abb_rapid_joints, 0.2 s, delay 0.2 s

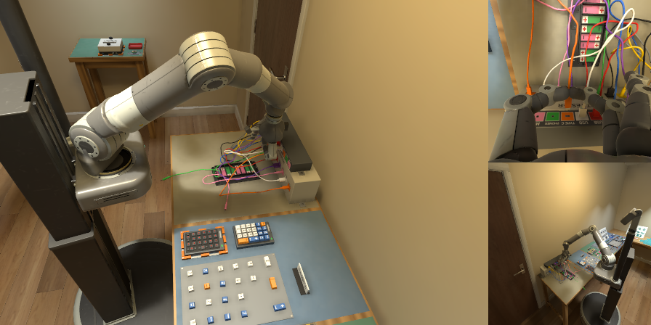R joints 36 48 50 101 -57 59 -64, 618 29 960, 1 8 -100, 18 98 8, 0, tips 0 -12 158, 30 104 172, 0 7 161, -30 104 172. Torso joints 824. Base. Camera 150 -727 1716, 33 66 -68, 92 -39 7
MoveAbsJ [36.1,47.9,50.1,101.4,-56.5,58.6,-64.4], vmax, fine, tool0;
g_MoveTo 0.0;
Set_thumb [0.0,-12.2,158.3];
Set_index [30.3,104.2,171.5];
Set_middle [0.0,7.5,160.9];
Set_ring [-30.3,103.7,171.7];
Set_torso [823.7];
Set_base [0.0,0.0,0.0];

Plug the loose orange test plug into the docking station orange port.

MoveAbsJ [35.6,48.9,49.8,100.9,-57.8,58.5,-63.6], vmax, fine, tool0;
Set_thumb [0.0,3.1,148.5];
Set_index [30.3,98.4,174.2];
Set_middle [0.0,-16.4,144.1];
Set_ring [-30.3,96.6,175.3];
Set_torso [824.7];
